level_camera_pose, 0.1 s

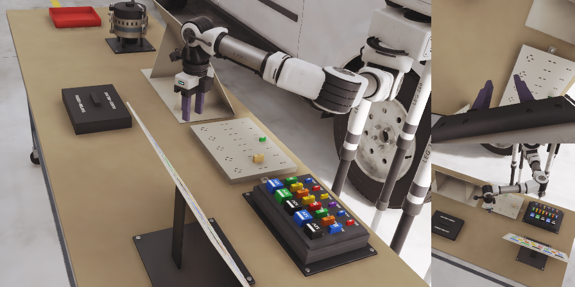R -7 594 1113, 1 100 0, 57 -1 82, 45. Base. Camera 687, 5 52 85, 100 -9 0
R498648528501600500557499582045 B500500500

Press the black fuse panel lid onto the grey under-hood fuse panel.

R487648536500600500567500574045
